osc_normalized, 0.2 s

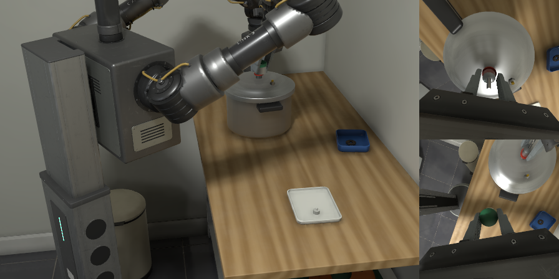R 463 -124 1125, -2 34 -94, 100 5 0, 34. L 600 41 1037, 0 0 -100, 25 -97 0, 34. Base. Camera -587 -1302 1702, 52 72 -46, 80 -60 -4

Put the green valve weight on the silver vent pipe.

[0.000, 0.000, 0.000, 0.000, 0.000, 0.000, 1.00, 0.002, 0.002, -0.002, 0.000, 0.001, 0.176, 0.38, 0.000, 0.000, 0.000]
